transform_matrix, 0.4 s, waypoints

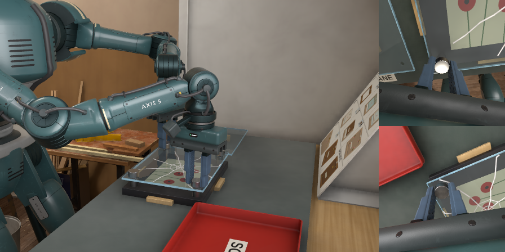R 580 -91 69, -1 0 -100, -98 18 1, 24. L 430 119 68, -1 0 -100, -37 -93 0, 24. Base. Camera 810 -882 431, -29 91 -28, 95 31 2
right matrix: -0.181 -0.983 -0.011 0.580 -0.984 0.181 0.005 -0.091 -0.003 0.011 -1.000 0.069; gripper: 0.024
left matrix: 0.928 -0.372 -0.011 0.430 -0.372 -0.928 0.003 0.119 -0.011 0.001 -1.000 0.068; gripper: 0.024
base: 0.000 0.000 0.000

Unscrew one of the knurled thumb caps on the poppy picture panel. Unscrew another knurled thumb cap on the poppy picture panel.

right matrix: 0.696 -0.717 -0.014 0.580 -0.718 -0.697 0.002 -0.091 -0.011 0.009 -1.000 0.069; gripper: 0.000
left matrix: 0.837 0.547 -0.008 0.430 0.547 -0.837 0.010 0.119 -0.001 -0.013 -1.000 0.068; gripper: 0.000
base: -0.001 0.000 0.000
